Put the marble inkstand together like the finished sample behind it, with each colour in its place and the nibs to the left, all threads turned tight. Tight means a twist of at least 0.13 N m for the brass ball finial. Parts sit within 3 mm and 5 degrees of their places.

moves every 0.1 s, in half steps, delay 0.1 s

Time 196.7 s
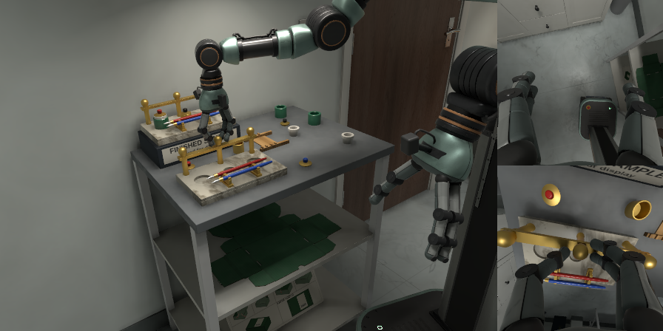C527 R474607499500600499562500579029t500476646i512523647m488522647e552538510 L556590368460591488471500596126t500575645i512426647m488426647e653560396

R503496500500382500500
R504498501500380500500
R506498500499380502500
R504498501499382502500
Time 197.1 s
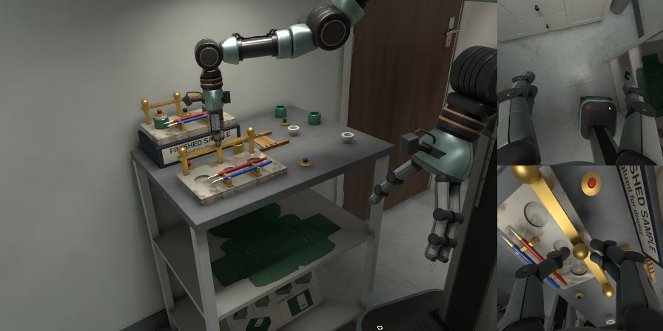C527 R474607498501600500483500598029t500476646i512523647m488522647e552538510 L556590368460591488471500596126t500575645i512426647m488426647e653560396

R504498501500382500500
R503498503500382500500
R504498501500380500500
R503498503500382500500
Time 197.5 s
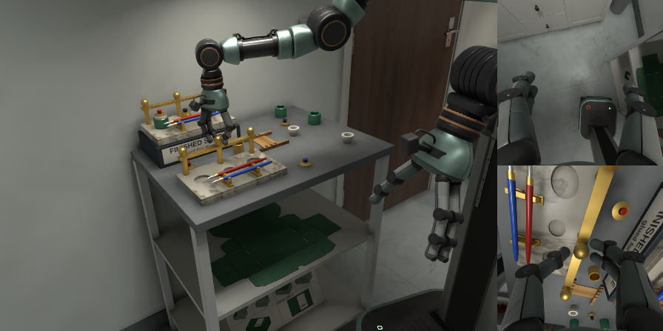C527 R474607499501600500416501554029t500476646i512523647m488522647e552539510 L556590368460591488471500596126t500575645i512426647m488426647e653560396

R503498503500380500500
R503496503500382500500
R503496503500382500500
R502498501500382500500
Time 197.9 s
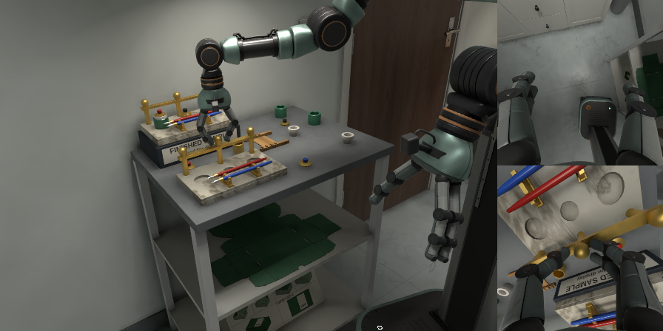C527 R474607499500600500401501484029t500476646i512523647m488522647e552539510 L556590368460591488471500596126t500575645i512426647m488426647e653560396

R502498501500380500500
R502498501500382500500
R502498501500380500500
R500498500500380500500
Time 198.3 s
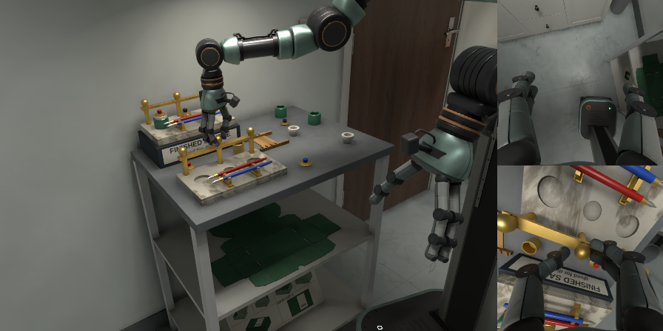C527 R474607499500600501454501411029t500476646i512523647m488522647e553539510 L556590368460591488471500596126t500575645i512426647m488426647e653560396

R500498500500380500500
R500498500500382500500
R500496500500382500500t500501500i500499500m500499500
R501496498499378502500t500506500i500495500m500495500
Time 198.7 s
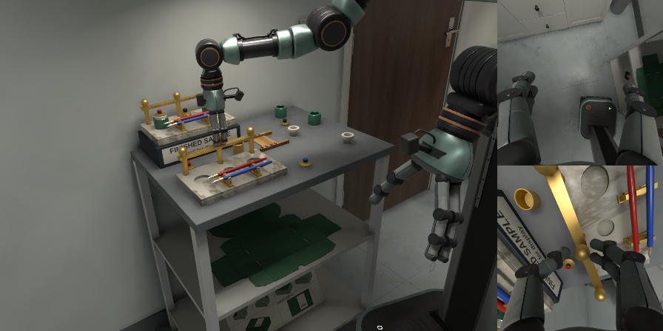C527 R474607499500600501525501403029t500476646i512523647m488522647e552539510 L556590368460591488471500596126t500575645i512426647m488426647e653560396

R501496498499382502500
R501498498500382500500t500506500i500495500m500495500
R501498498500382500500t500506500i500495500m500495500
R503498497500412500500t500506500i500495500m500499500
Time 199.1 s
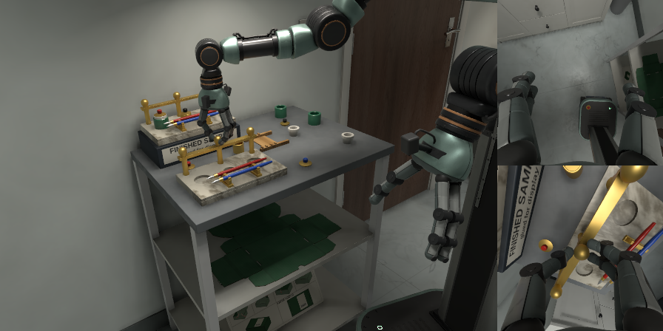C527 R473607499499600500593500464019t500482646i512518647m488518647e552539510 L556590368460591488471500596126t500575645i512426647m488426647e653560396

R503498500500462500500t500500499i500495500m500501500
R503498500500522500500t500505498i500498499m500497499
R504498501500574500500t500510495i500494497m500491497
R504496501500606500500t500512496
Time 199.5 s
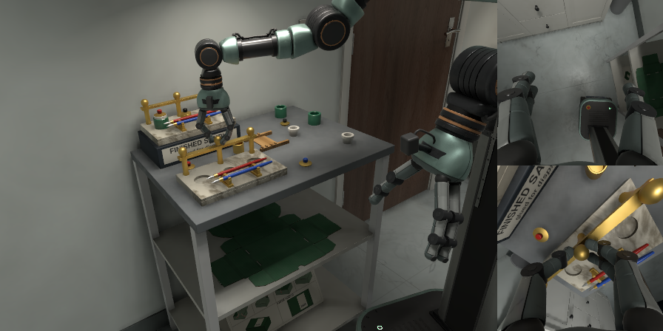C527 R473607499500600500599500484017t500483646i512515647m488518647e552538510 L556590368460591488471500596126t500575645i512426647m488426647e653560396

R504496501500616500500t500512495i500493497m500491497
R504496501502620501500t500513495
R504496501502618501500t500514495i500491497m500490497
R503496500500618500500t500513495
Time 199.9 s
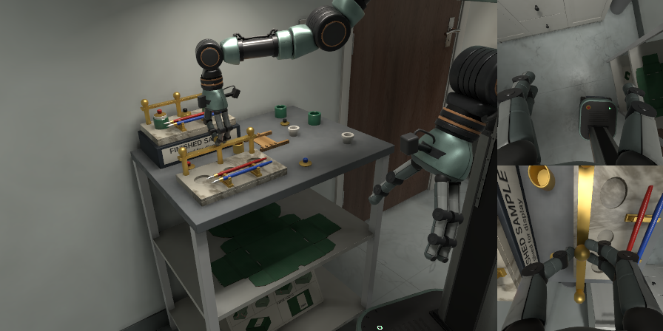C527 R474607499499600500552501414014t500485645i512515646m488516647e552539510 L556590368460591488471500596126t500575645i512426647m488426647e653560396

R503496500500618500500m500489496
R503496500500618500500t500511495i500492497m500490496
R503496500500618500500t500512495
R503496500500616500500t500514494i500490496m500488496
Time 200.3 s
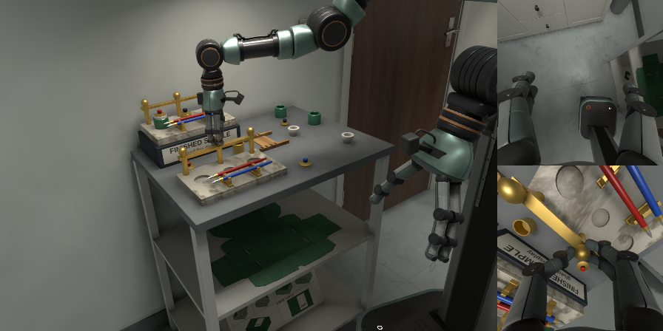C527 R474607499500600500472500404014t500485645i512515646m488517647e552539510 L556590368460591488471500596126t500575645i512426647m488426647e653560396

R502496501502618501500t500515494i500489496m500487496
R502496501502618501500t500516493m500487495
R502496501502618501500
R502496501500620500500i500489496
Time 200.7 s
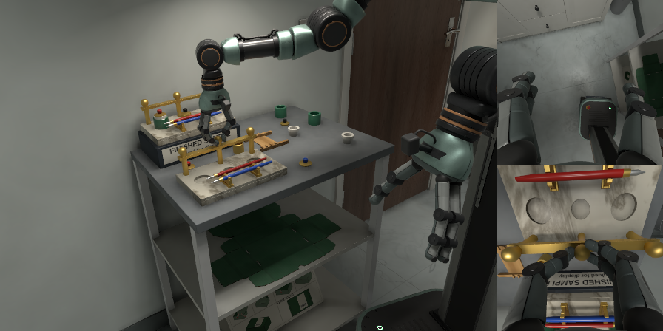C527 R474607499500600501416501446014t500485645i512515646m488516647e553539510 L556590368460591488471500596126t500575645i512426647m488426647e653560396

R502496501500618500500
R503496503500618500500
R503496503502618501500
R502496504500620500500
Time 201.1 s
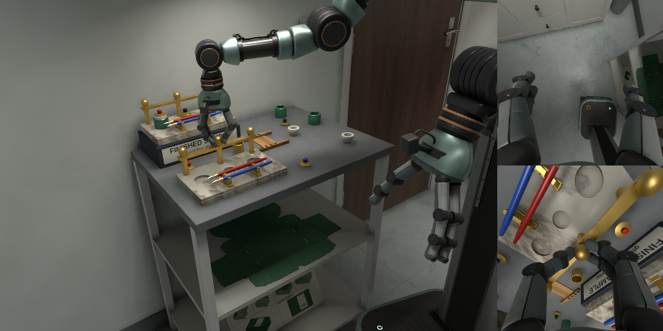C527 R474607498501600500406501535013t500485645i512515646m488516646e552539510 L556590368460591488471500596126t500575645i512426647m488426647e653560396

R503496503500620500500
R503496503500616500500
R503496503500618500500
R503496503500620500500
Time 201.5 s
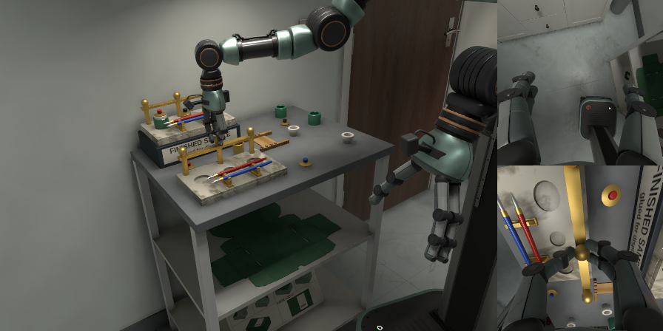C527 R474607498500600499463501593013t500485645i512515646m488516646e552539510 L555590368460591488471500596126t500575645i512426647m488426647e653560396

R505496504501618498500
R505496504501618498500
R505496504500618500500
R505496504500616500500
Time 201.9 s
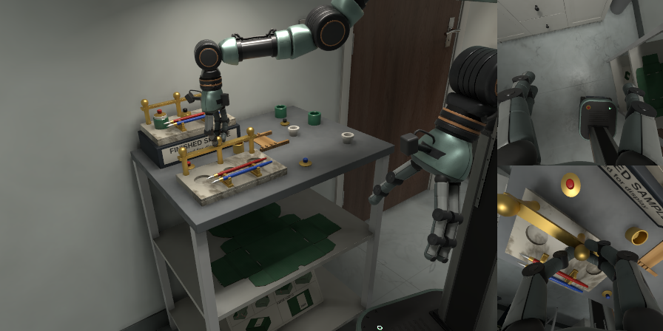C527 R473607498500600499543501590013t500485645i512514646m488516646e552538510 L555590368460591488471500596126t500575645i512426647m488426647e653560396

R506496502500618500500t500515493i500490496
R504496501501590498500t500507497i500495498m500494498
R504496501500550500500t500499500i500501500m500501500
R506496500500518500500t500499500i500502500m500502500
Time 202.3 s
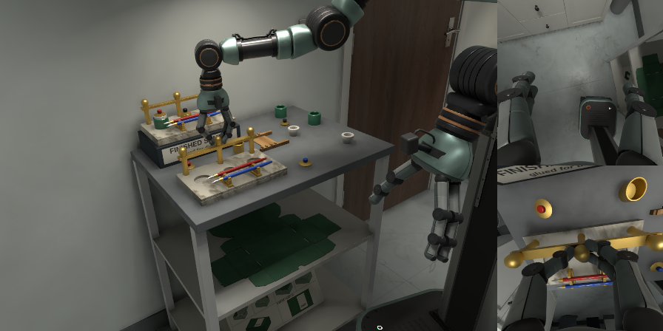C527 R473607499500600500591500541014t500484646i512514646m488516646e552538510 L556590368460591488471500596126t500575645i512426647m488426647e653560396

Rt500498500i500503500m500503500
Rt500497500i500504500m500504500
Rt500494499i500506500m500505500
Rt500494499
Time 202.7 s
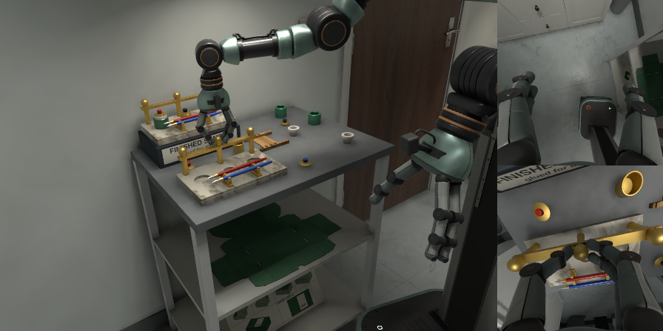C527 R473607499500600499593501538020t500481646i512517646m488519647e552539510 L556590368460591488471500596126t500575645i512426647m488426647e653560396

Rt500496499m500502500
R502498501500492500500t500499500
R503496500500454500500
R503496500500412500500
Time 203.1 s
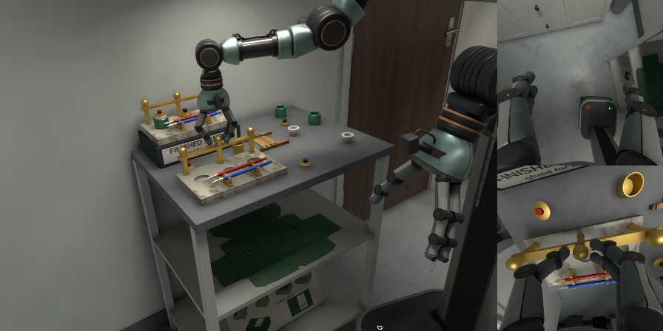C527 R473607499500600499591500542029t500476645i512522646m488522647e552538510 L556590368460591488471500596126t500575645i512426647m488426647e653560396

R504498498500386500500
R504498498500382500500
R504498498500382500500
R503496500500380500500
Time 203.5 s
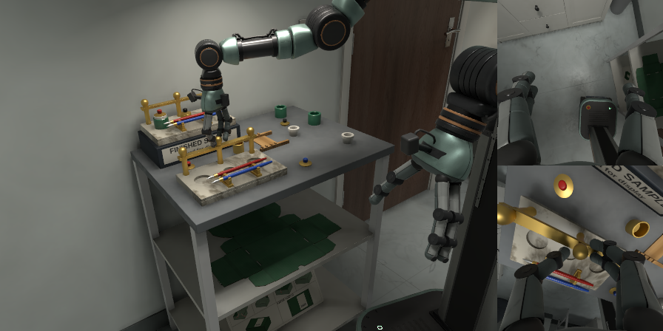C527 R474607498500600500536500593029t500476645i512522646m488522647e552538510 L556590368460591488471500596126t500575645i512426647m488426647e653560396

R504498501500380500500
R504498501499382502500
R504498501500382500500
R504496501500380500500
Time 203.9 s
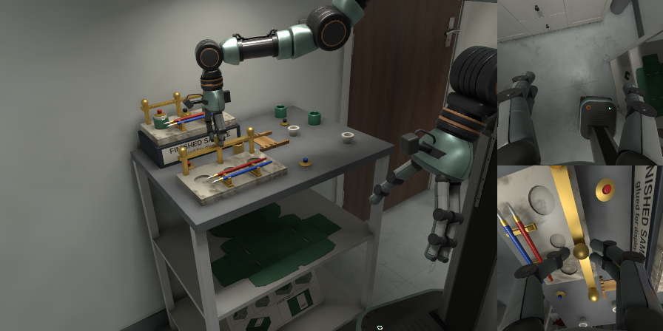C527 R474607498500600500455500589029t500476645i512522646m488522647e552539510 L556590368460591488471500596126t500575645i512426647m488426647e653560396

R504496501500382500500
R503498503500380500500
R503498503500382500500
R503498503500382500500
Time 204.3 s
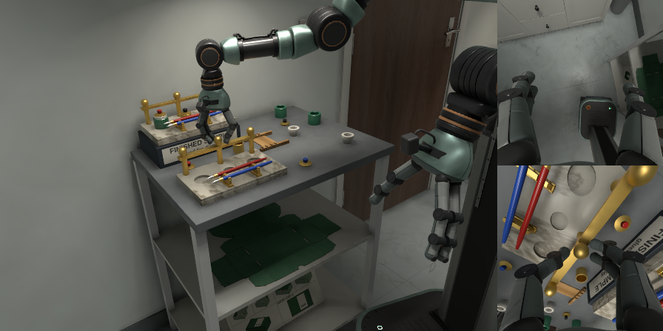C527 R474607499500600501403500526029t500476645i512522646m488522647e552539510 L556590368460591488471500596126t500575645i512426647m488426647e653560396

R503498503500382500500
R503498503500380500500
R502498501500382500500
R502498501500382500500
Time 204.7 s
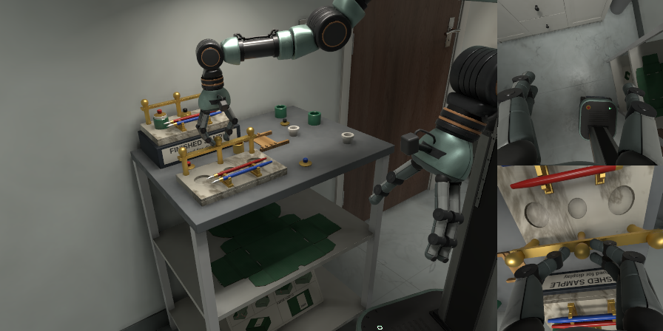C527 R474607499500600501410500456029t500476645i512522646m488522647e553539510 L556590368460591488471500596126t500575645i512426647m488426647e653560396

R500498500500382500500
R500498500500380500500
R500496500500380500500
R500496500500380500500
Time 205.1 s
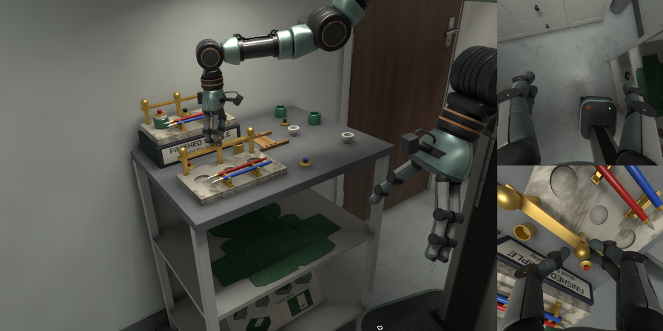C527 R474607499500600500482500402029t500476645i512522646m488522647e553539510 L556590368460591488471500596126t500575645i512426647m488426647e653560396

R500496500500380500500
R501498498500384500500t500504500i500497500m500496500
R501498498500384500500i500496500m500495500
R501498498500382500500t500505500i500496500m500495500
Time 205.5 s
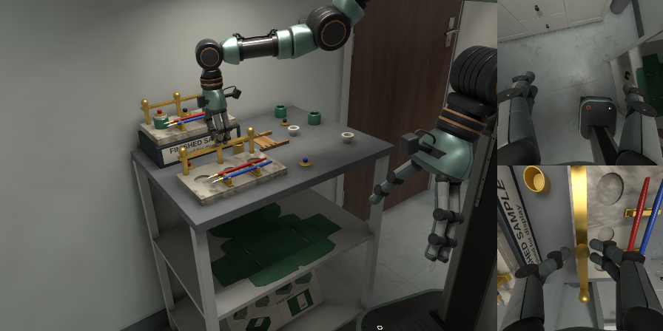C527 R473607499500600500561500421026t500478645i512521646m488521647e552539510 L556590368460591488471500596126t500575645i512426647m488426647e653560396

R501498498500380500500t500504500i500496500m500495500
R501496498500390500500t500504500i500496500m500495500
R503496500500430500500t500504500i500496500m500500499
R503498500500484500500t500499500i500496500m500501499
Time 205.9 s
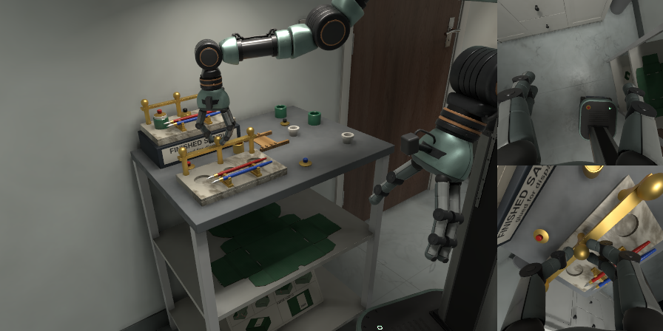C527 R473607499500600500598500480018t500482645i512517646m488517647e552538510 L556590368460591488471500596126t500575645i512426647m488426647e653560396

R503498503500544500500t500503499i500498499m500496499
R503498503500590500500t500509497i500495498m500491498
R503498503502614501500t500512495i500493497m500489497
R504498501502616501500
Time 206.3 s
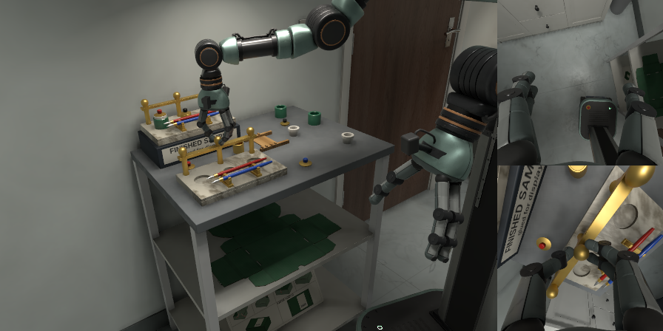C527 R473607499500600500592500461016t500483645i512515646m488517647e552538510 L556590368460591488471500596126t500575645i512426647m488426647e653560396

R504496501500616500500t500511495m500489496
R504496501499618502500i500493497m500488496
R504496501500618500500t500512495i500492497
R504496501500616500500t500513495m500487496
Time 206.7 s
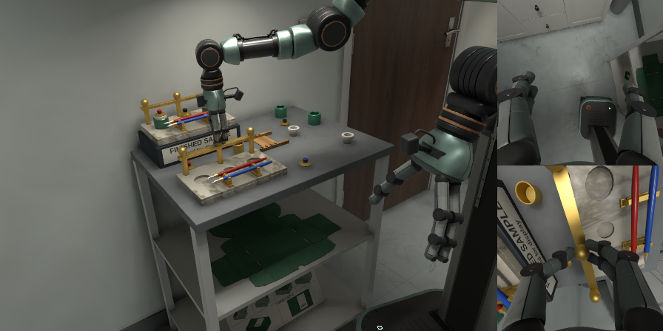C527 R474607499499600500525500403015t500484645i512515646m488516647e552539510 L556590368460591488471500596126t500575645i512426647m488426647e653560396

R503496500500620500500t500514494i500491497m500486495
R503496500502620501500
R503496500502618501500
R502496501500618500500
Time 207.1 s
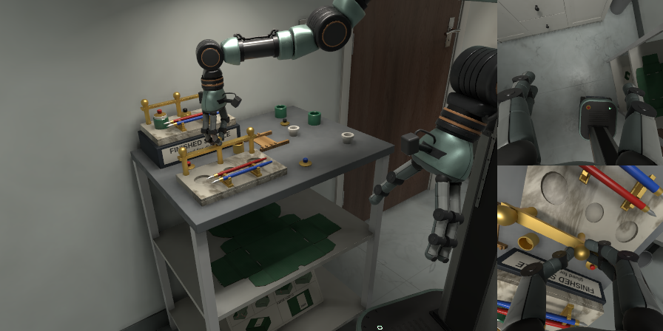C527 R474607499500600501445500416014t500484645i512515646m488516647e553539510 L556590368460591488471500596126t500575645i512426647m488426647e653560396

R503496503500618500500
R503496503500618500500
R502496501500618500500
R503496503500616500500
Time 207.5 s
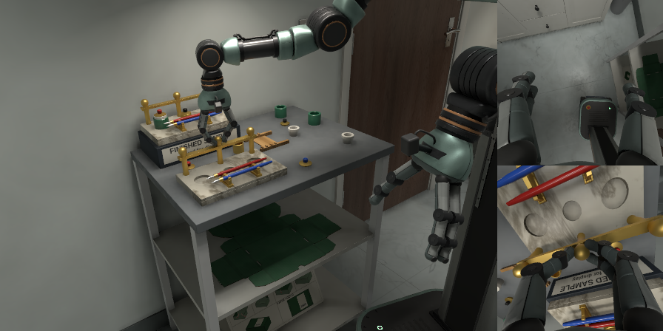C527 R474607499500600500401500484014t500484645i512514646m488516647e553539510 L556590368460591488471500596126t500575645i512426647m488426647e653560396

R503496503500616500500
R503496503500620500500
R503496503500618500500
R503496503500620500500
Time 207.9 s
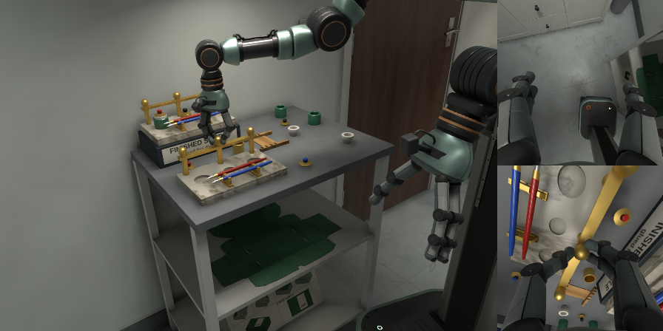C527 R474607498500600499421501561014t500484645i512514646m488516647e552539510 L555590368460591488471500596126t500575645i512426647m488426647e653560396

R503496503501616498500
R503496503501618498500
R503496503500616500500
R503496503500618500500
